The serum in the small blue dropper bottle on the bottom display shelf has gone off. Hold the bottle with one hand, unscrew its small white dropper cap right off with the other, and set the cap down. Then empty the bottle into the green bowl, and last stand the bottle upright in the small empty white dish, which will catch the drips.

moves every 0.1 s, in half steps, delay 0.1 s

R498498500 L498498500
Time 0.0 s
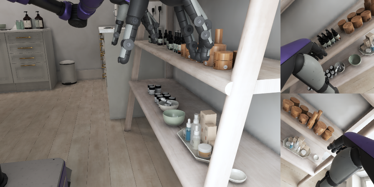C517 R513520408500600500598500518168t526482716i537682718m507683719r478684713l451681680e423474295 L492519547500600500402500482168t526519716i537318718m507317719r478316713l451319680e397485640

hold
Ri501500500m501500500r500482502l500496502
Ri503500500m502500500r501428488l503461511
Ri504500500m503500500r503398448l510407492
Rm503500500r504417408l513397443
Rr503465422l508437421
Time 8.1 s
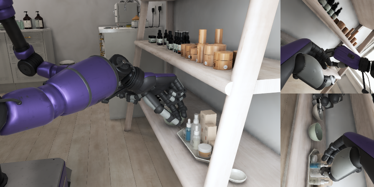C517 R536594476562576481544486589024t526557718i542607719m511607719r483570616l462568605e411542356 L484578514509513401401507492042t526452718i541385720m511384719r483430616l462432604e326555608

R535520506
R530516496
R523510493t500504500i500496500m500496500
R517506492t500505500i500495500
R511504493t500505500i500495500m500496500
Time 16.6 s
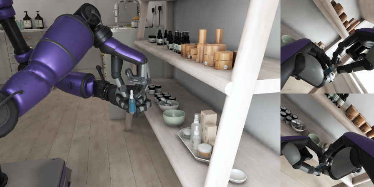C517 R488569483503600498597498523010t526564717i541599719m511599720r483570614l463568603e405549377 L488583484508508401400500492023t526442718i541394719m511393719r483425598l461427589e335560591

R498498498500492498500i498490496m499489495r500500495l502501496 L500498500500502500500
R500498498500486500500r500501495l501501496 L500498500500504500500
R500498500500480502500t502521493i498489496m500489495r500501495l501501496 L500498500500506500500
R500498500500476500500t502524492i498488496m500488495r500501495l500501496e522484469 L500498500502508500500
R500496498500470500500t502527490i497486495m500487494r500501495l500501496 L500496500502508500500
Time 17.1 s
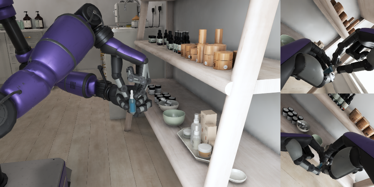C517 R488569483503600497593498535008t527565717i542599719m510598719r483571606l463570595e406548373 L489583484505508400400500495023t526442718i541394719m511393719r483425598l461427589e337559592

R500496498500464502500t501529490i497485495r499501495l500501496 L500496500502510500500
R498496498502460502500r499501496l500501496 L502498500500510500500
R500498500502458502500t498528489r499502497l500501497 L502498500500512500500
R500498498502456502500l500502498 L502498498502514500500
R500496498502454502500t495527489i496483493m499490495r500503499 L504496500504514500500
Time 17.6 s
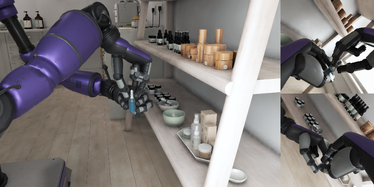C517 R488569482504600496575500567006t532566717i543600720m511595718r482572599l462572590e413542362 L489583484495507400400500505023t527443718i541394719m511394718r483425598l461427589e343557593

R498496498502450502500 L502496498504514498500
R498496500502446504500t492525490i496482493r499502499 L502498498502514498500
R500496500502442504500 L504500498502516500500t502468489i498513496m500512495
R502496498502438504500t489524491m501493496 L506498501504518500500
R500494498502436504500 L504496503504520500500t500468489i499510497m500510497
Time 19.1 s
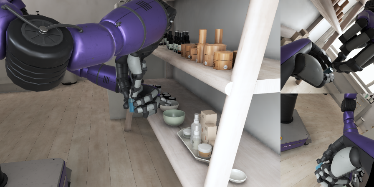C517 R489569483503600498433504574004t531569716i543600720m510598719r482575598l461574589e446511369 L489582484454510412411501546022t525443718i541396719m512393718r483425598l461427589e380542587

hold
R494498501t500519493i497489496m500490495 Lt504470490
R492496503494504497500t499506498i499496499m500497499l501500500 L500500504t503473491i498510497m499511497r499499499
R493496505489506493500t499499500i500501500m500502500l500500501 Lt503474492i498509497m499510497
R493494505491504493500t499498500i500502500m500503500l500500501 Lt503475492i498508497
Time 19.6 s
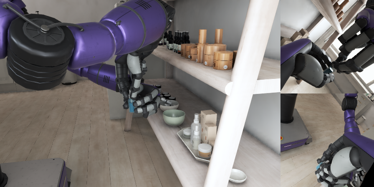C517 R489569483504600495434507575005t533568717i544600720m510597718r482575598l461574589e446511369 L489583484454511412411501546022t525443718i541396719m512393718r482425598l461427589e380542587

R494496503496504497500t499497500i500503500m500504500l501500500 Lt503476492m499509497
R494496501500508500500t500497500i499504500m500505500l501500500 L500500504498496502500t503477493
R494496499502516500500t497493500i499506500m501509501r501496505l501497506 L500500504498494502500
R496496498503536496500t495492500i499504500m502508501r501497511l500498506 L498500504500490502500i499508497
R496496497505558495500t495494501i499501500m502506501r501499508l500498506 L496498502498484502500m500508498e475514507
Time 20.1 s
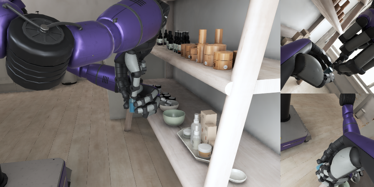C517 R488568483506599491443511581020t530561717i543607720m510606719r483572602l461571593e446511368 L490583484457510410410501543022t526443718i541395719m511393718r482425598l461427589e378543588

R496496497505570493500t497498500m501501500r500499505l502496506 L490500503498480502500
R496496498507574493500t499500500m500498499r499500504l502497506 L490498503498478502500t502479493
R494496501507576491500m499496499l502499507 L492498503496478502500
R496496498507576491500m499496499r500500504l501500503 L490500501496478500500
R494498501507574491500m499495499r500500503l501500503 L490500503496478500500t499481495i498512497
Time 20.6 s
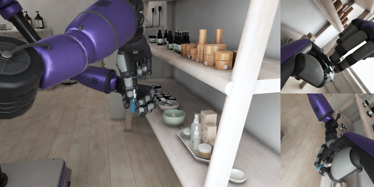C517 R487567483505599491509509599025t526557717i542607720m511610720r482572611l463568603e435521354 L489583484473509404404499527022t529441717i541392719m511392719r482425598l461427589e364550593

R496500500507574491500m500495499r500499503 L491500505496478502500
R496500500505576489500 L491500505496478502500
R496500500503580490500m500495499r500499502 L490500503496476502500
R494500503503582490500m500495499 L490500503494476503500
R495500505501578492500t500504500i500497499m500498499 L492498501494478501500
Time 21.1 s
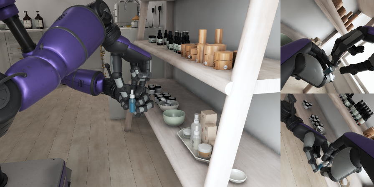C517 R487568483505600494575500566024t526557717i542607720m511606719r482570615l463568605e420535356 L489583484494508400400498505023t526442718i541394720m511393719r482425598l461427589e347556595

R495502505499564492500i500498499m500500499 L494498501496482500500
R496500502495546495500t500504500m500501500 L496498500496488500500
R498498502496526497500t500503500 L496498502496494500500
R500498500496512497500t500503500i499500500 L498498500496496500500
R500500498496504498500t500503500
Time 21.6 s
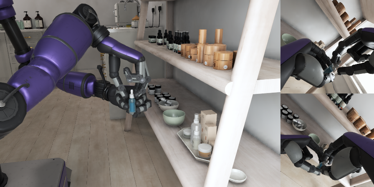C517 R487568483506600493597495524018t527563717i542606719m511607719r483570616l463568605e412545374 L488583484508506401400497492023t526442718i541394720m511393719r482425598l461427589e335560591

R498498498498498500500t499503500 L498496500498502500500
R500498498498490500500t499503500 L498496502500504500500
R500498498498476502500t500503500 L500496502500506500500
R500496498498456504500t500503500 L504496502500512498500
R502496496498440504500t500503500e533462426 L506498501502518498500e563484503
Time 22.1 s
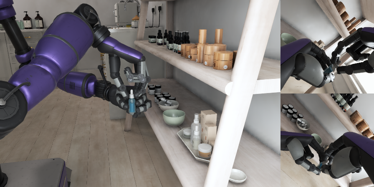C517 R486569484507599491593497537014t526567717i542607720m511607719r483570616l463568605e413544372 L488583484504506400400497495023t526442718i541394720m511393719r482425598l461427589e336559592

R501498494499426506500t500503500 L506496501502522498500
R500496496499418508500t500503499i500496499m500497499r500500499l500501499 L506494503502522498500
R502494496501420510500t501509497i499492498m500494498r500500495l501501496 L506494501502522498500
R502492496501424510500t501516494i498488497m499491497l501501495 L506496499504522500500t503479493i499508497
R502492496503426510500t501516494m499492497r500500495l501501496 L506496499504522500500
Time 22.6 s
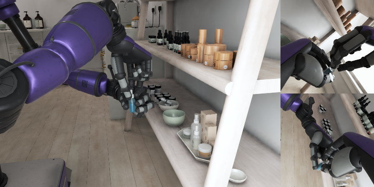C517 R487569483508599488543507590010t527570717i542607720m511605719r483570613l463569602e426530354 L489583484485506401401500515023t525443718i541395719m512393719r482425598l461427589e351555592

R500492498503428512500t501516494i498488496m499492497r500501495l501501496 L506496501504522498500
R500494500501430510500m500492497r500501495l501501496 L506498501504520498500
R500494502499428510500r500501495l501501496 L506496501504520500500
R498492500497428510500i498490497r500501495l500501496 L506496501504522500500
R500492500497434508500 L508496501504520500500
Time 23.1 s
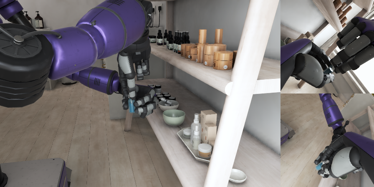C517 R488568483508599491464511593008t525570717i542605719m510603718r483571604l463571594e442513358 L489583484464508407407501536023t525444718i541396719m512393719r482425598l461427589e371547590

R498494502497442508500t503517494m500493497r499501495l500501496 L506496499504518500500
R496494502497460506500t501509498i499495499m500497499r500500499l500500499 L504496500504514500500
R496494502496482502500t500501500i500501500m500501500r500500502l501500502
R496496500498500500500t500499500i500502500m500502500 L500498502
R496494500500512498500t500499499i500503500m500503500r500500502 L498496502502498502500
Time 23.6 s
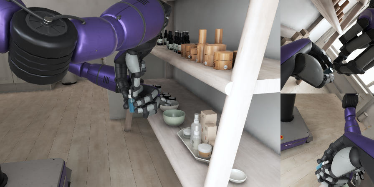C517 R488568483506600492435510576011t525568718i541606719m510604719r483571603l463571593e448508368 L489583484455510411411502545023t525444718i541396719m512393719r482425598l461427589e380542587

R496496498502528498500t500498499i500504500m500504500 L498498502500492502500t505477494i499506498
R496496498502548496500t501499499i500501500 L496498502500486502500e483508506
R496494498503564494500i500498500m500502500 L492500503498482502500
R494494499507572493500i500497500 L492498503498480502500
R494496499509576491500e448550452 L490500503498480502500i498510497
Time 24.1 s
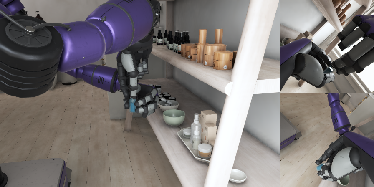C517 R488567483506599490471511595018t525564717i541607719m510608719r483571604l463571594e443512359 L489583484465510407407500536023t527442718i541393719m512392719r482425598l461427589e372546591

R496498498507574491500 L490498503496478502500
R494498501507572491500 L490498501496478502500
R494498503507572491500 L490498503496480500500
R494498501505574491500m500498499 L492498501496480500500
R496498500503574492500 L492498501496478502500t501480494
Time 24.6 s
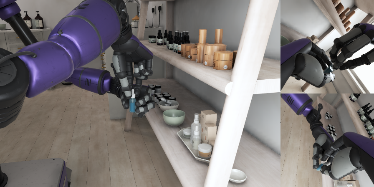C517 R487567483505600492543505590018t526565717i541606719m511610719r483571604l463571594e429524349 L489583484483509402401499517023t528442718i541393720m512393719r482425598l461427589e355553594

R497498504503576490500m500497499 L490498501494478503500
R497500504501580490500m500497499 L490498503494478503500
R495502505501574492500t501501501m500501500r499499511l500497510 L492500501496480500500
R497500504499560492500 L494500501496484500500
R498500502495540493500 L496498498496490500500e492508483
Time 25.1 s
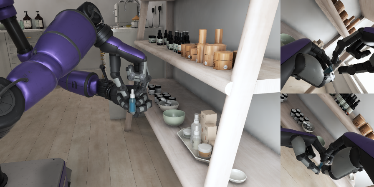C517 R487568483505600495592497539017t526565717i542606719m511610719r483570611l463569600e417540364 L488583485504507400400498496023t528442718i541393720m512393719r482425598l461427589e339558593

R498498502495522495500t500503500m500501500 L496496500496494500500
R500498500496510498500t500503500r500500501
R500498498t500503500l501500500
R500498498498496500500t500503500 L500498500500502500500
R500498498498486500500t500503500 L500498502500504500500
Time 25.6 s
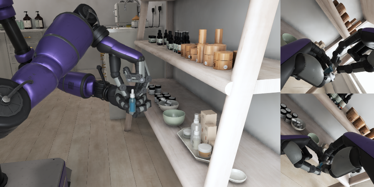C517 R486568484506599492597496524014t527569718i542606719m511611719r482570616l463568604e415543373 L488583484508506400400497492023t528442718i541393720m512393719r482425598l461427589e335559592

R500496498498470502500t500503500 L502496502500510498500
R502496496498452504500t500499500 L504496502500514498500
R502496496499436506500t500505498i499495499m500497499r500501498l500500498 L504496500502518498500t500480494
R502496496499422508500t501513495i499491498m500493498r500500495l501500495 L504496500502522498500
R502492496501418508500t501518494i498489497m500492497r500500495l501501495 L506496501502524498500
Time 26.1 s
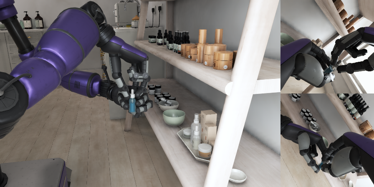C517 R486569483507599489577502564011t527571717i541606719m511610718r482571614l463569603e420537362 L489583484496506400400498504023t527442718i541393719m512393719r482425598l461427589e342558593

R503492496503424508500t501516494r500500495l502501496 L506498501504522498500
R502492498503428510500m500493497r500501495l501501496 L506496499504522500500
R502492498503428510500m500492497r500501495l501501496 L504496498504522500500
R502492500503430510500t500515495r500501495l500501496 L506496499504520498500
R502492500501430508500r500501495l500501496 L506496499504520498500
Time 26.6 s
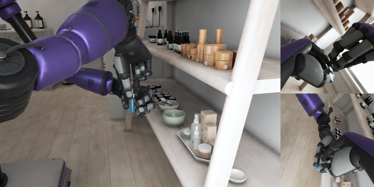C517 R487569482507599489511510599008t527573716i541605719m511609718r483571606l463570595e433521350 L489583484476507403403500525023t526442718i541395719m512392719r482425598l461427589e358552592

R502490502499428508500 L506496497504520500500i499508498
R500492504497428510500r500501496l500501496 L506498497506522499500
R498490504497436508500 L504498498506520497500
R498486504497446506500t501516494r499502497l500502498 L504496500504516498500
R497482504497462504500 L502496498504512500500
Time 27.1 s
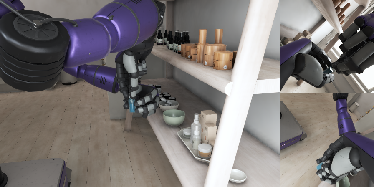C517 R488568482507599492446510583008t527572717i541603719m511608718r483572600l462572590e445509361 L489583484459509409409502542023t525443718i541396719m512392719r482425598l461427589e375545589

R497478504498480502500r499503498l500501499
R493482505 L500502500504504500500t504478494i499506498
R495484505500500500500
L498506498502500502500
hold
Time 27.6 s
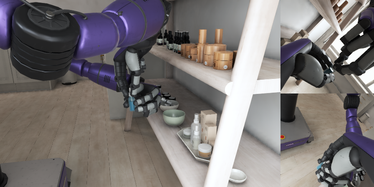C517 R488567482507599492434511574008t527571717i541603719m511608718r482575598l461573589e449505368 L490582484454510412411502546023t527444718i541396719m512393719r482425598l461427589e381542587

Rt501516494i499494498m500495498 Lt503476493m499509497
R498490500504502503500t500507498i500497499m500498499 Lt503468489i498510496m498513495
R504496498511502509500t500499500i500501500m500501500l500500501 L498506500t503467489
R503498496511504509500t500498500i500502500m500502500l500500501
R500500498t500498500i500504500m500503500l501500500 Li499511496
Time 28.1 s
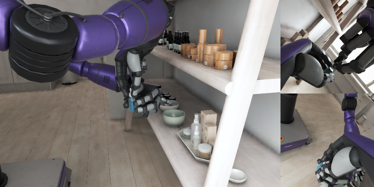C517 R489567482503600496434505575012t526569718i541603719m510609718r482575598l461573589e448506367 L489582484455510411411502546022t527443718i541395719m511393719r482425598l461427589e380542587

R496500500502504500500t500498500i500504500m500504500l501500500 L498498500500498502500
R496500502500506500500t500488499i500505500m500506500r500499503l501499503
R498498500500514500500t501486500i500502501m500504501r500499507l502495506 L496498500500496500500
R500498500500526498500t500489500m500500501r500497512l502494507 L496498500500494500500
R498498498502544498500t500497500m500496500r501497509l501498508 L494498503500488500500e485508506
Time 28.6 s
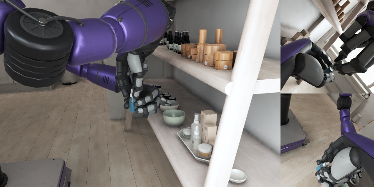C517 R489567482501600497441503581031t526556717i541609720m511616719r482573603l462570594e447508365 L489583484456510411410501544022t527442718i541395719m511393719r482425598l461427589e379543588

R496498498502562498500m500494500r500501506l500500506 L494496501500482500500
R496498497503570496500t500501500r500500504l500501505 L490498503500480500500
R496498498503572496500r499500504l501500503 L490498503498478500500
R496498498505570495500l501500503 L492498503498478500500
R496498500505568495500r500499502 L490498501498480500500
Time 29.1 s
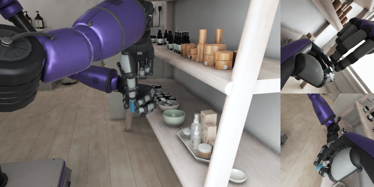C517 R489567482501600496500504600028t526555717i541609720m511610719r482572614l462569603e438515350 L489583484472511405404500528022t527442718i541395719m511393719r482425598l461427589e365549594

R496498500503568496500 L492498501496480500500
R494498501502568496500 L492498501496480500500
R496498500502570496500 L490500501498480500500
R496498502500572496500i500500499 L490498499498480500500
R496500502498572496500 L490498499496480500500
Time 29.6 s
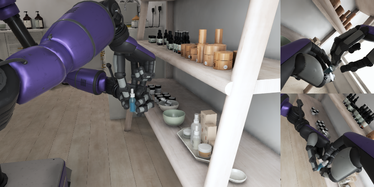C517 R488567482501600499564500577029t526555717i541609720m511610719r483571615l462568604e426527347 L489583484491511401400500509022t528442718i542394719m511393719r482425598l461427589e349555595

R497502504495570495500 L492500501496480500500
R497502504496558497500 L492500501498484500500
R497500504494544497500 L494498499498488500500
R498500502494530497500 L498498498498492500500t501470489i498513496m500514494
R496500502496518498500 L498498498498496500500
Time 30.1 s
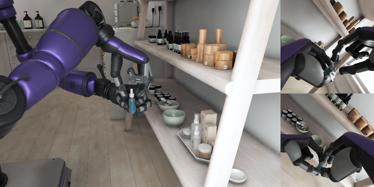C517 R488568483502600499596498529028t526555717i541609719m511610719r483571615l462569604e418539363 L488583485507510401400499493022t528442718i542394719m511393719r482425598l461427589e337559594

R498500500496508500500 L498496498
R498498500496502500500
hold
hold
R497500504492500499500t500502500i500498500m500497500
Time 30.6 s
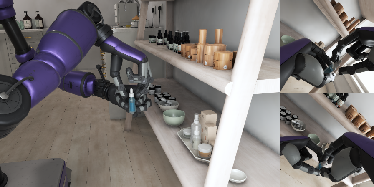C517 R488568483502600497597499523028t526555717i541609719m511610719r483571615l462569604e418540368 L488583484508509401400499492022t528442717i542394719m512393719r482425598l461427589e335559593

R497502510488500499500t500504500i500497500m500495500 Lt500473491i498512497m499513495
Ri500497500 Lt500475492i498511497m499512495
R498498502496500500500t500503500i500496500m500495500 Lt500476493i498510497m499511496
R498498498t500503500m500495500 Lt500477493
Rt500503500i500496500m500495500 Lt500478493i499509497m499510496
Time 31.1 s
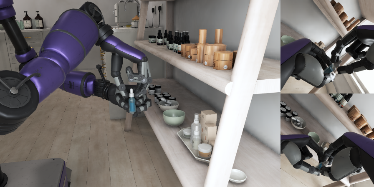C517 R488568484502600491597500523017t527560717i541604719m511602719r483571615l462569604e420539373 L488583484508509401400499492023t527442718i541394719m511393719r482425598l461427589e335559593

Rt500503500i500496500m501495500
R498498498500498500500t500503500i500496500m501495500 Lt500478493
R498498500500490500500t500499500i500501500m500495500 L498498500500502500500
R498498500500480500500t500501500i500499500m500499500 L500498500500504498500
R498498498500460504500t500508498i499496499m499498498r500500498l501500498 L502498500500510498500
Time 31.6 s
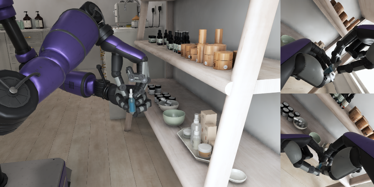C517 R488568484502600491596500528013t527561718i542602719m511596720r483571615l462569604e420539372 L488583484507509401400499493023t527442718i541395719m511393719r482425598l461427589e336559593

R498498498501442506500t501516495i499492497m499495496r500500495l501501495 L504498500500516498500t500479494i498508498e559484501
R502496496501428508500t501520494i498490497m499492496r500500495 L506498501502520500500
R502496496503418510500t501518494i498490497r500500495l501501496 L506496501502522500500
R502494496505420509500i498489497r500501495l501501496 L506496501502524498500
R502494496505426509500r500501495l501501496 L506496501504522498500
